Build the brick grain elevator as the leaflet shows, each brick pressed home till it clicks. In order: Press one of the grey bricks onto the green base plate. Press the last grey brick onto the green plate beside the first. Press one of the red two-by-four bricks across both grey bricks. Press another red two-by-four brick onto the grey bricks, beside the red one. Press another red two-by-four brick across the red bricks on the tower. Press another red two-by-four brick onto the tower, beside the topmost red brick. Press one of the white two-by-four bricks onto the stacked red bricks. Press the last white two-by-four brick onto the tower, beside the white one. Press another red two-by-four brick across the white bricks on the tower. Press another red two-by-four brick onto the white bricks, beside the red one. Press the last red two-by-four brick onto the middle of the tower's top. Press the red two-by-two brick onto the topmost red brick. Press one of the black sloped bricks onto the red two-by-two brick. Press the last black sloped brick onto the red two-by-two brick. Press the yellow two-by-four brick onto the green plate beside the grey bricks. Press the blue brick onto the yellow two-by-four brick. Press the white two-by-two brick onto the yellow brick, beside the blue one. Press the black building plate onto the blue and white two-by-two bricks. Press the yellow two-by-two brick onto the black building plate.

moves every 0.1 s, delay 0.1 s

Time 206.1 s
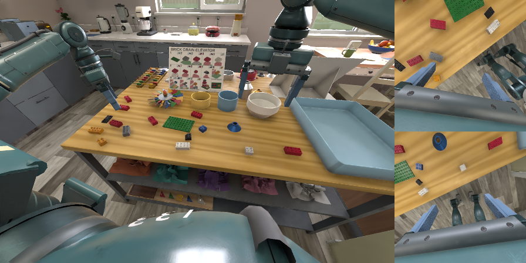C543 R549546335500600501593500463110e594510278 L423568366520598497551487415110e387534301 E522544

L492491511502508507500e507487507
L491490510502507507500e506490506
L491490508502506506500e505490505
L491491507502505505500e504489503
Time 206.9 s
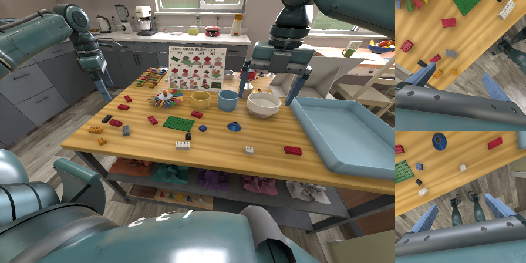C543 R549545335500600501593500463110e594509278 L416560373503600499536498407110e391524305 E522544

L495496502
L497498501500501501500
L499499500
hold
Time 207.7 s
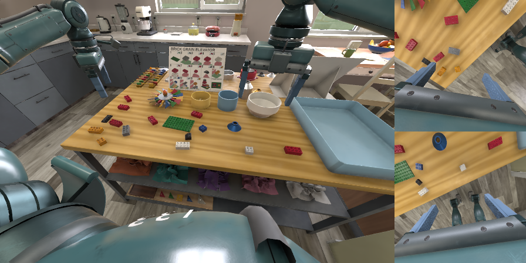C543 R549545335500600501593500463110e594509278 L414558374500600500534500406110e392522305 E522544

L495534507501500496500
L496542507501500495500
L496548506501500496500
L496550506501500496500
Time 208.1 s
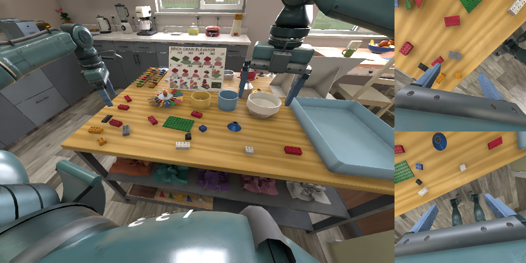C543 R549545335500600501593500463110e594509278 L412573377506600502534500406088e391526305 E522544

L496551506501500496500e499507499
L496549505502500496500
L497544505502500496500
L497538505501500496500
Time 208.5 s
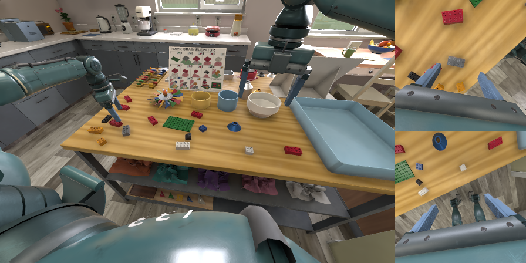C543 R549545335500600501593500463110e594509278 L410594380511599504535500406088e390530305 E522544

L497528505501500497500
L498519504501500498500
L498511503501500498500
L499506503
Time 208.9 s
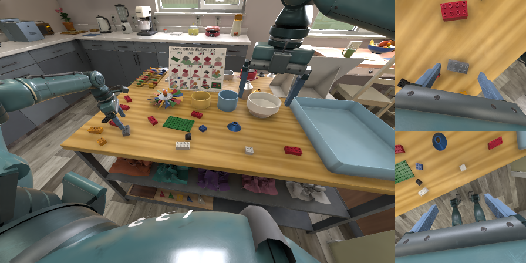C543 R549546335500600501593500463110e594509278 L409605381515599505535500406088e391533307 E522544

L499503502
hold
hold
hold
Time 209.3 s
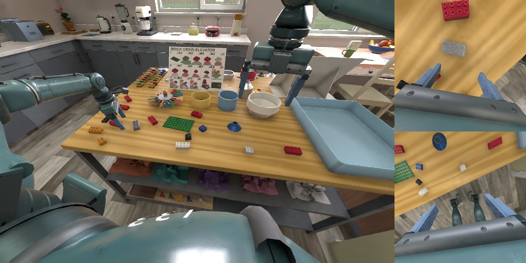C543 R549546335500600501593500463110e594509278 L409606382516599506535500406088e392534307 E522544

hold
L508500509500499499500
L515501518
L518501520500498500500
L515501517500498500500
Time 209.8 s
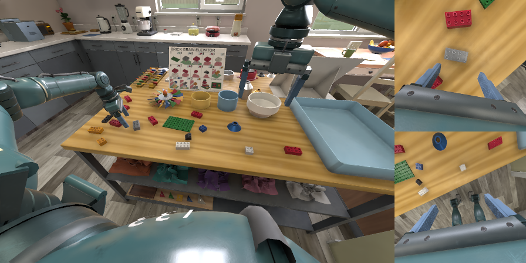C543 R549545335500600501593500463110e594509278 L412606386516598506536500407088e395534311 E522544

L510500512
L507500508500499500500
L503500504
hold
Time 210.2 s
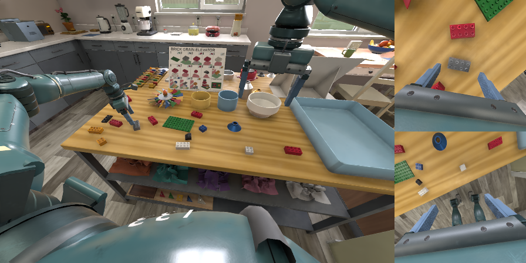C543 R549546335500600501593500463110e594509278 L417607392516598506538500407088e400534316 E522544

hold
hold
hold
L501510501e504500503
L502520502
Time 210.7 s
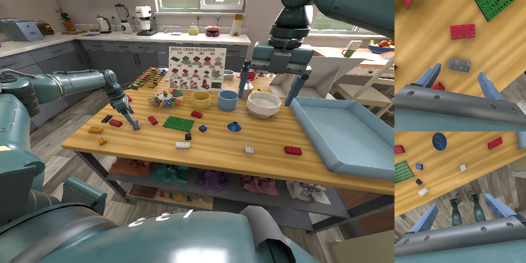C543 R549546335500600501593500463110e594509278 L416607392516598506538500408088e401534316 E522544

L502525502
L502524501
L501519500
L501514500
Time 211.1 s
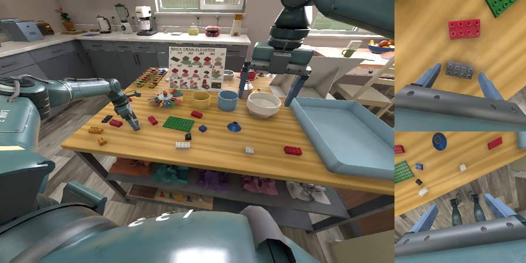C543 R549546335500600501593500463110e594510278 L417617392516599506538500408088e404537319 E522544

L500507500
hold
hold
L500500500500500500460
L500500500500500500460
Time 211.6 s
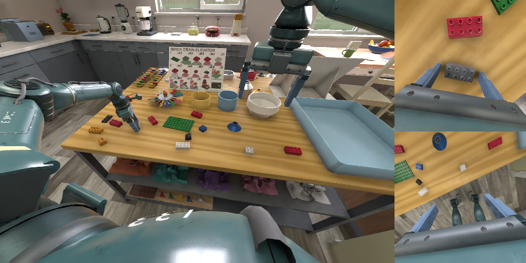C543 R549546335500600501593500463110e594510278 L417620392516599506538500408088e404539319 E522544

L500500500500500500460
L500500500500500500460
L500500500500500500460
L500500500500500500460
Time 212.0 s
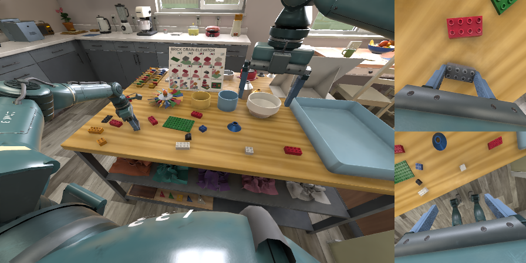C543 R549546335500600501593500463110e594510278 L417620393516599506538500408063e404539319 E522544

L500500500500500500490
L500500500500500500490
L500500500500500500490
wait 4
L505490502500497500500
L511480503500494500500
L521473505500490500500
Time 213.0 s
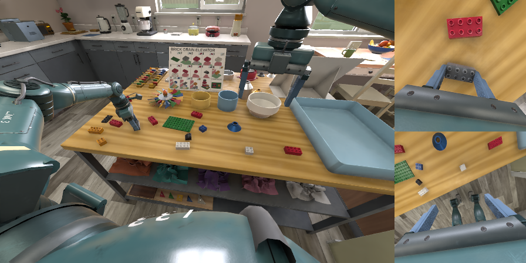C543 R549546335500600501593500463110e594510278 L418618393516599507539500408062e404538319 E522544

L530474506500486500500e505485503
L536479508500484500500e511484507
L537485508500483500500
L537492508500482500500
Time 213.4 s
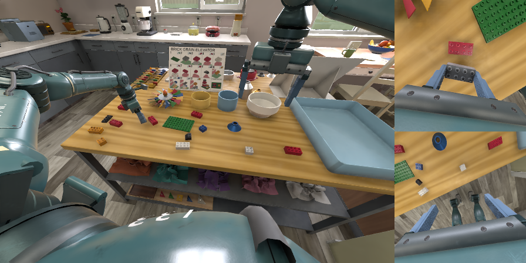C543 R549546335500600501593500463110e594509278 L429608395514599509556500417062e406532320 E522544

L537496508501482500500
L538499508501482500500
L538500509500482499500e521502511
L538502508500482499500
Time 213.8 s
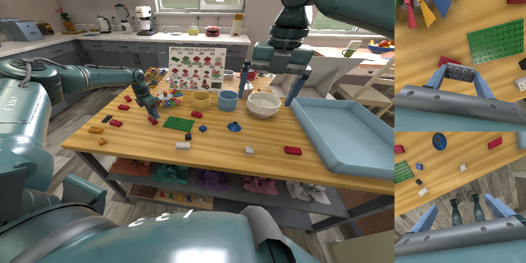C543 R549546335500600501593500463110e594509278 L445605399511598513575500434062e414530325 E522544

L536504508500482500500
L536505507500483500500
L533507507500484500500
L527508506501487500500
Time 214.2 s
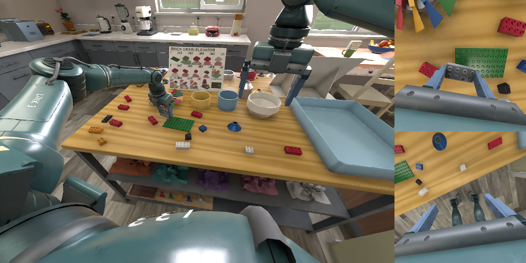C543 R549545335500600501593500463110e594509278 L459606402508599515588500453062e425531330 E522544

L519508504501490500500
L512506503500494500500
L507505502500496500500
L504503501
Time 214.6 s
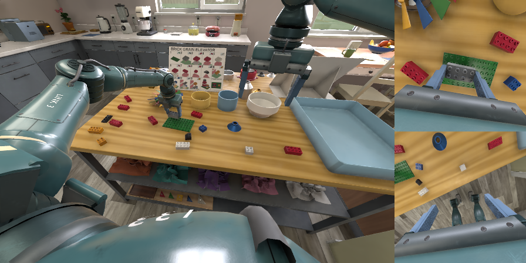C543 R549545335500600501593500463110e594509278 L469610405505598517595500470062e433533333 E522544

hold
hold
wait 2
L497507500499499500500
L494514501498499500500
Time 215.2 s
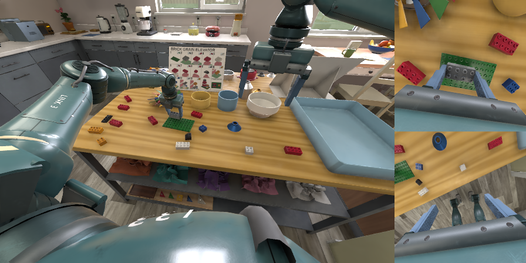C543 R549545335500600501593500463110e594509278 L470610405505598517596500471062e434533333 E522544

L495515501
L498511501
L499507501500499500500
L500504500
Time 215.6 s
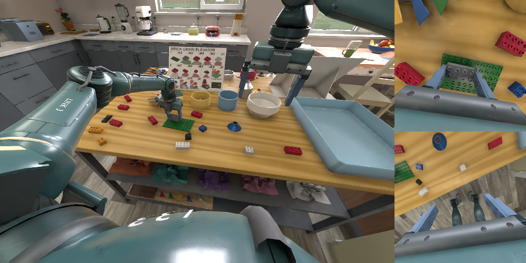C543 R549545335500600501593500463110e594509278 L469616405505599515596500472062e435537333 E522544

hold
L501500500
L500500501
L499500501
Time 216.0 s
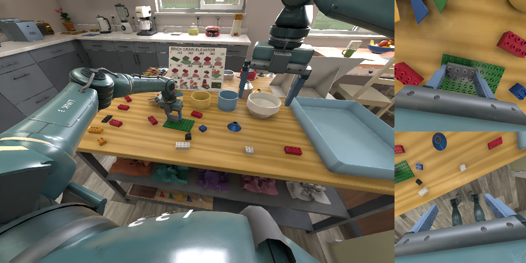C543 R549545335500600501593500463110e594509278 L469617405505599515596500473062e436538333 E522544

L499500500
L499500499
hold
L500501500
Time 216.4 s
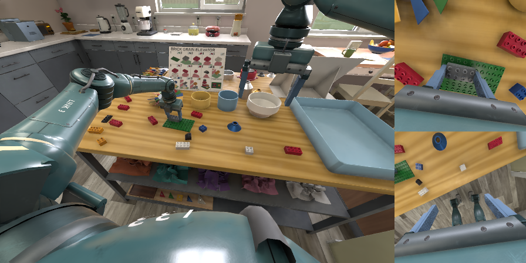C543 R549545335500600501593500463110e594509278 L469617405505599515596500473062e436538333 E522544

L501507501
L501513501e507504501
L500516500e506506501
L500518500
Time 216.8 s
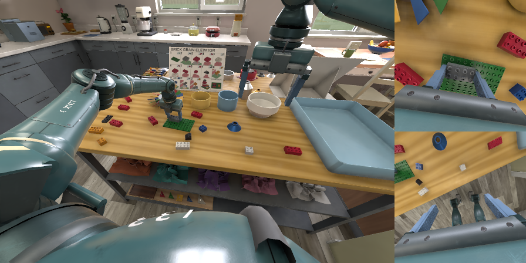C543 R549545335500600501593500463110e594509279 L469617406505599516596499473062e437538334 E522544

hold
hold
hold
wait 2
L500508500
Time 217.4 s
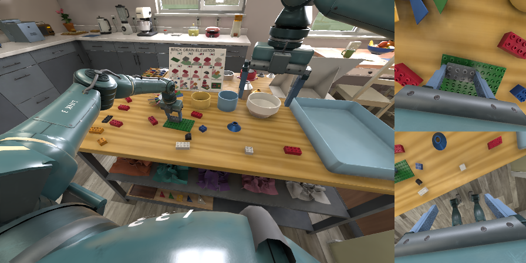C543 R549545335500600501593500463110e594510279 L469618407505599516596500473062e437539335 E522544

L500501500500500500511
L500500500
L500498500
hold
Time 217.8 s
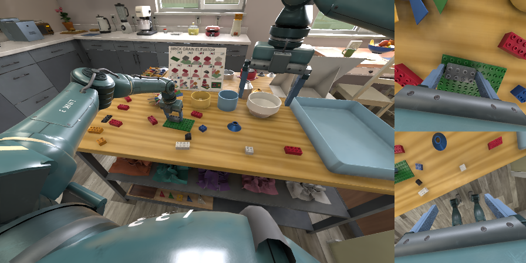C544 R549545335500600501593500463110e594509278 L469618406505599516596500473073e436538333 E522544

L500497499
L500488498
L500476494
L501464485499500500500
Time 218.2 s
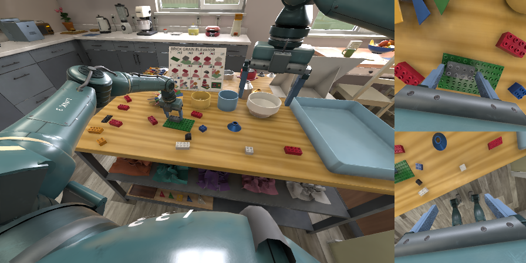C543 R549545335500600501593500463110e594509278 L469614405505599516596499473073e435536333 E522544

L501457475498500501500e477466490
L502455467498500501500
L502457462498500501500
L502459460497500501500e472484485
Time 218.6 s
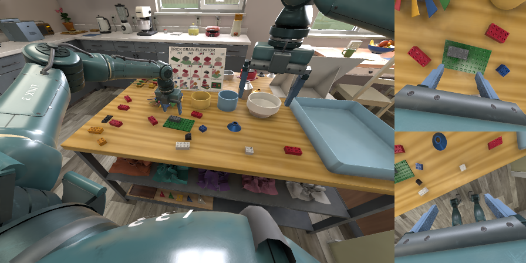C543 R549546335500600501593500463110e594509278 L470597394504599514596500473073e426524330 E522544

L502459460497500501500
L503459459497500501500
L503459459497500501500
L503459459497500501500
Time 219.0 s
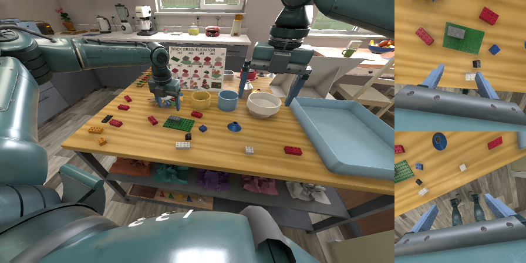C543 R549546335500600501593500463110e594509278 L471582379503599511596500473073e415517323 E522544

L503459460497500501500
L503459460497499501500e491483487
L503459459496499501500
L503460458496500501500
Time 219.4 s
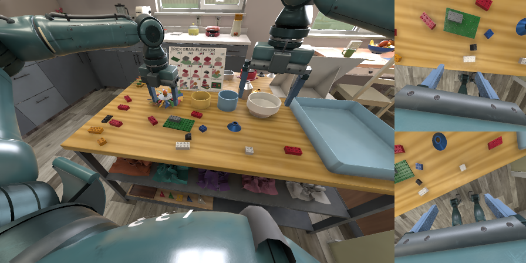C543 R549546335500600501593500463110e594509278 L473562360502600507596500474073e409511317 E522544

L503462458497500501500e495485488
L503468457497500501500e496483487
L503475457497500501500e497486489
L503485464497500501500e497491492
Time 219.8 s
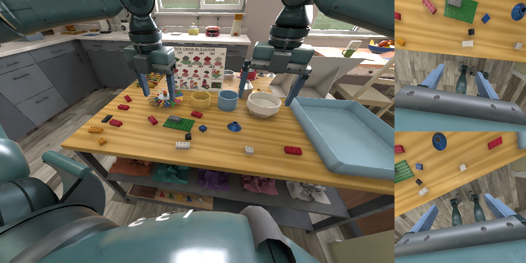C543 R549545335500600501593500463110e594509278 L474547342501600503596500473073e406505312 E522544

L502492473497500501500
L502497482
L501499488
hold
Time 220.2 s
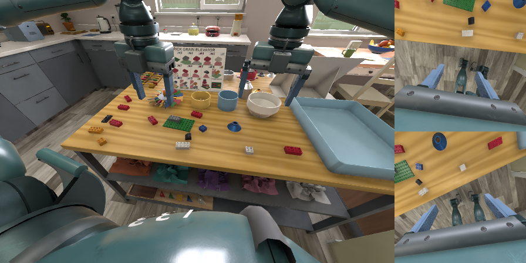C543 R549545335500600501593500463110e594509278 L475544332500600501596500473073e405502309 E522544

L500500498
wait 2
E492500
E469500
E436500
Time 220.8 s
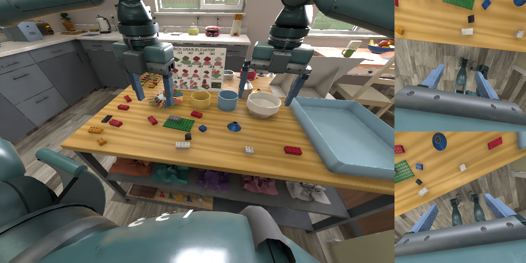C543 R549545335500600501593500463110e594509278 L475544331500600500596500473073e405502309 E522544

E403500
E383500
E379500
E394500
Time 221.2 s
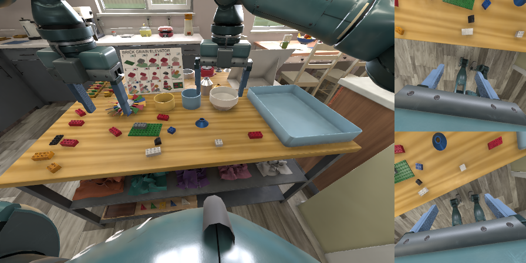C543 R512545344500600501600500495110e574509306 L444544316500600500600500506073e385502272 E502544

E426500
hold
hold
hold
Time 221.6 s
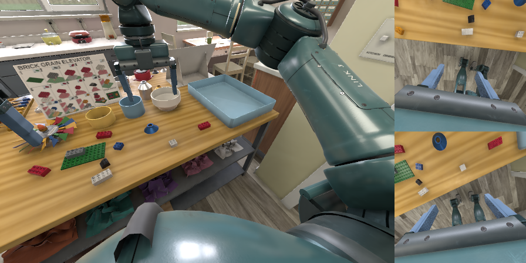C543 R470545340500600501595500532110e542509326 L417544289500600500591500542073e378502227 E481544

hold
hold
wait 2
B500501503
B500504512
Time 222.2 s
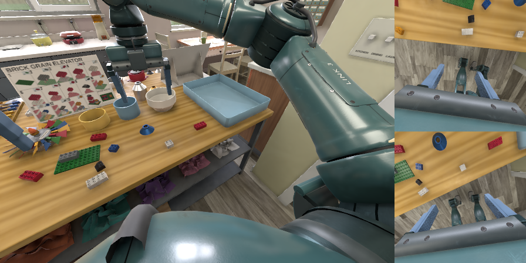C543 R468545339500600501594500534110e540509327 L416544287500600500590500544073e378502224 E480544

B501507524
B501511537
B501515548
B501518558
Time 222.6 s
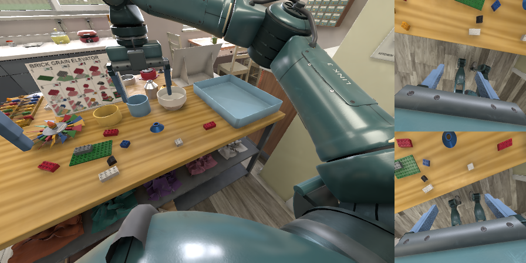C544 R468545339499600500594500534110e542509326 L416544287500600500590500544073e379502227 E480544

B501520566
B501522572
B501524577
B501524579
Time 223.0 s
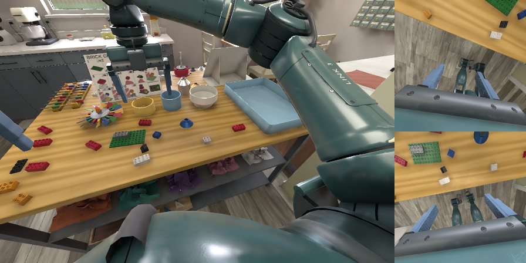C544 R468545339500600500594500534110e544509326 L416544287500600500590500544073e379502228 E480544

B501524580
B501524579
B501523576
B500521570
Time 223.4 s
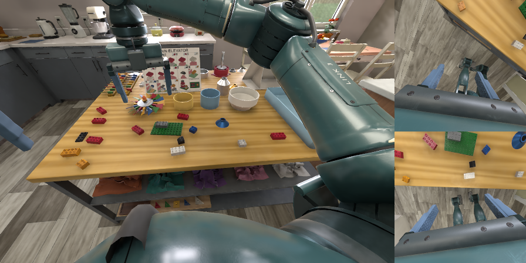C543 R468545339500600500594500534110e544509326 L416544287500600500590500544073e379502228 E480544

B500519563
B501517554
B501514544
B501510533
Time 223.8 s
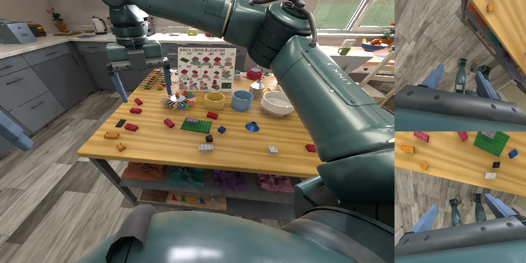C543 R468545339500600501594500534110e542509327 L416544287500600501590500544073e379502227 E480544

B501506521
B501503510
B503504508
B509509518
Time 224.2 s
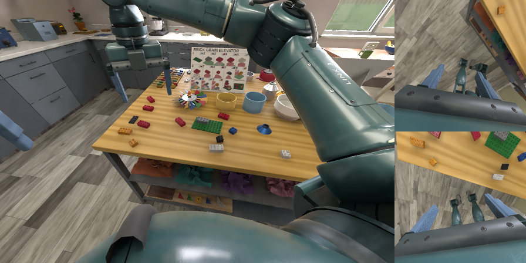C543 R468545339500600501594500534110e540509327 L416544287500600500590500544073e378502224 E480544

B516516533
B523524547
B527530557
B531534565
